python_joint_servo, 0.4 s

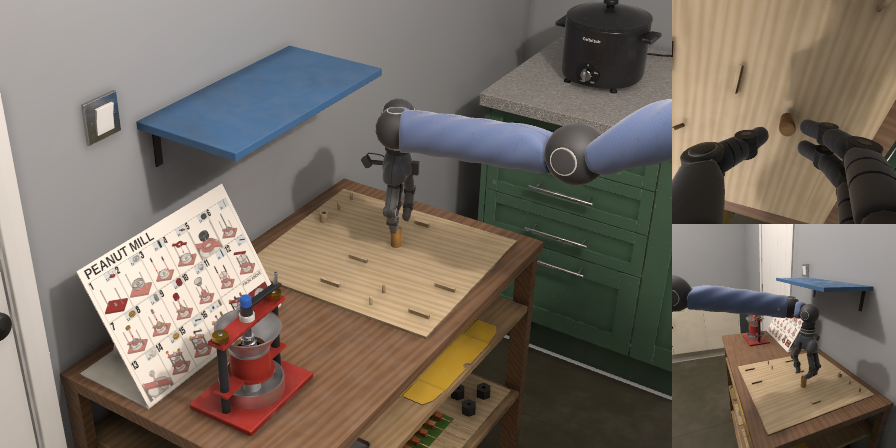R joints 52 24 24 31 58 -85 11, 851 -791 887, -1 2 -100, -20 -98 -2, 39, tips 0 -32 177, 15 30 178, -15 30 178. Torso joints 915. Base. Camera 761 1350 2129, 9 -86 -51, -99 -10 -1
arm.servo_j([0.902, 0.413, 0.416, 0.548, 1.011, -1.476, 0.196])
arm.gripper.move(0.039)
arm.move_thumb(0.000, -0.032, 0.177)
arm.move_index(0.015, 0.030, 0.178)
arm.move_middle(-0.015, 0.030, 0.178)
torso.move(0.915)
base.move(0.000, 0.000, 0.000)

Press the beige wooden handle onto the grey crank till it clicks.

arm.servo_j([0.913, 0.410, 0.459, 0.506, 0.955, -1.415, 0.235])
arm.move_thumb(0.000, -0.031, 0.177)
